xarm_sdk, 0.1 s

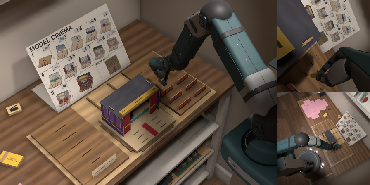R -96 -598 104, -28 -9 -96, 8 -99 7, 0, tips 15 39 124, 17 52 125, 6 44 68. Base. Camera 828 322 1380, -45 -52 -73, -75 66 0
arm.set_servo_cartesian([-96.0, -597.7, 104.0, 175.8, 16.5, 3.4])
arm.set_gripper_position(0)
arm.move_thumb(15.0, 38.5, 124.0)
arm.move_index(16.6, 51.9, 125.0)
arm.move_middle(6.2, 43.7, 67.6)
base.move(0.0, 0.0, 0.0)

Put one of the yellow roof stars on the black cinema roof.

arm.set_servo_cartesian([-95.1, -568.0, 145.9, 175.9, 16.5, 2.9])
arm.move_thumb(16.1, 45.0, 121.3)
arm.move_index(17.8, 44.7, 122.6)
arm.move_middle(6.2, 43.7, 64.6)
base.move(-0.1, 0.0, 0.0)
